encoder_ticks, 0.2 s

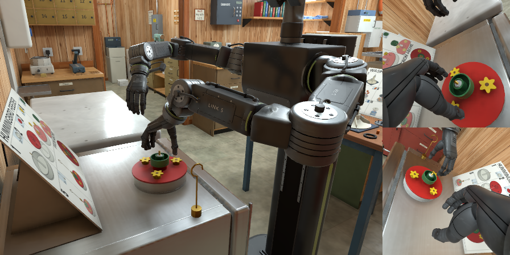R joints 107 72 -104 113 110 -56 -24, 468 -237 171, 0 0 -100, 49 87 0, 41, tips 13 12 104, 18 66 106, 3 66 106, -10 67 103, -23 68 92. L joints 78 32 -80 107 73 -59 17, 486 -21 116, -3 -2 -100, -50 86 -1, 68, tips 13 1 105, 18 -79 106, 3 -81 106, -11 -81 103, -23 -80 90. Torso joints 705. Base. Camera 757 639 443, -45 -82 -35, -88 48 1
3267,2868,867,3337,3300,1415,1773,41,13,12,104,18,66,106,3,66,106,-10,67,103,-23,68,92,2941,2407,1134,3264,2881,1372,2240,68,13,1,105,18,-79,106,3,-81,106,-11,-81,103,-23,-80,90,705,0,0,2048

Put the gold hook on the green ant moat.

3267,2868,867,3337,3300,1415,1773,41,13,12,104,18,67,106,3,66,106,-10,67,103,-23,68,91,2936,2513,1203,3234,3085,1344,2093,61,13,-4,105,18,-76,106,3,-78,106,-11,-77,103,-23,-77,91,705,0,0,2048
